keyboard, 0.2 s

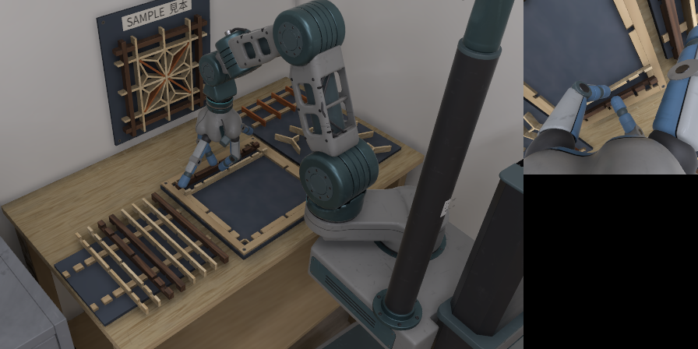R -66 879 1093, -3 100 1, -83 -3 56, 8, tips 0 -14 158, 129 0 133, 0 13 158, -129 0 133. Base. Camera 1759, 3 64 77, 100 -5 0

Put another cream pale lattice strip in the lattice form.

> a28 r1 s37 q10 l1
